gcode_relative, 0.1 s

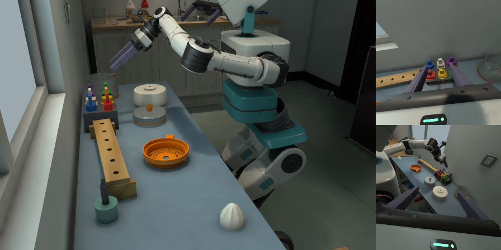R 217 -306 338, 64 64 -42, 74 -67 11, 128. L 606 42 230, 77 6 -64, 8 -100 0, 70. Base. Camera 554 1277 546, -17 -89 -43, -98 19 0

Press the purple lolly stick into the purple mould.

T2 G91 G1 X-1.3 Y0.2 Z0.3
